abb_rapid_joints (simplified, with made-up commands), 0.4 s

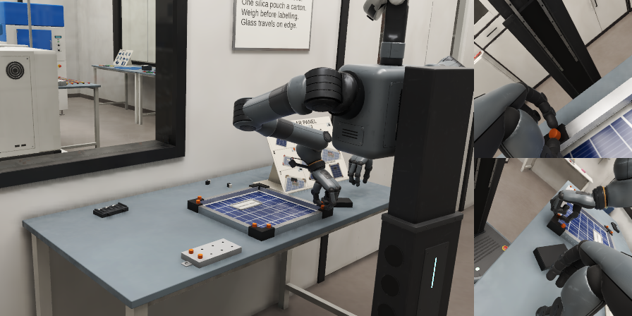R joints 71 90 -121 98 -25 44 54, 393 -323 75, 0 0 -100, -9 100 0, 39, tips 17 19 124, 26 75 125, 6 74 125, -13 40 66. L joints 67 25 -91 101 105 -69 -91, 309 -52 34, 0 0 -100, 99 16 0, 6, tips 17 -28 107, 25 -58 110, 6 -45 64, -14 -42 57. Torso joints 729. Base. Camera -882 1161 620, 80 -55 -24, -56 -83 4
T_ROB_R: MoveAbsJ [70.8,90.4,-121.3,98.4,-25.1,44.4,53.9], v10, fine, tool0;
T_ROB_R: g_MoveTo 39.2;
T_ROB_R: Set_thumb [17.2,18.7,123.9];
T_ROB_R: Set_index [26.0,74.6,125.3];
T_ROB_R: Set_middle [5.6,74.3,124.7];
T_ROB_R: Set_ring [-13.1,40.0,66.4];
T_ROB_L: MoveAbsJ [67.2,25.1,-91.5,100.7,104.9,-68.5,-90.7], v10, fine, tool0;
T_ROB_L: g_MoveTo 6.4;
T_ROB_L: Set_thumb [16.8,-28.4,107.3];
T_ROB_L: Set_index [24.9,-57.6,109.7];
T_ROB_L: Set_middle [5.6,-44.9,63.7];
T_ROB_L: Set_ring [-13.5,-42.3,56.7];
Set_torso [728.8];
Set_base [0.0,0.0,0.0];

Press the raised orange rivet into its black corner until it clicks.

T_ROB_R: MoveAbsJ [70.7,90.3,-121.3,98.4,-25.0,44.4,53.8], v10, fine, tool0;
T_ROB_R: g_MoveTo 39.3;
T_ROB_R: Set_thumb [17.1,18.9,123.9];
T_ROB_R: Set_index [25.9,74.7,125.3];
T_ROB_R: Set_middle [5.6,74.4,124.6];
T_ROB_R: Set_ring [-13.2,40.0,66.5];
T_ROB_L: MoveAbsJ [68.1,26.3,-91.2,103.9,105.1,-68.3,-88.5], v40, fine, tool0;
T_ROB_L: g_MoveTo 20.2;
T_ROB_L: Set_thumb [16.7,-21.1,107.3];
T_ROB_L: Set_index [25.9,-71.1,108.7];
T_ROB_L: Set_middle [5.6,-43.7,72.6];
T_ROB_L: Set_ring [-13.4,-40.6,63.8];
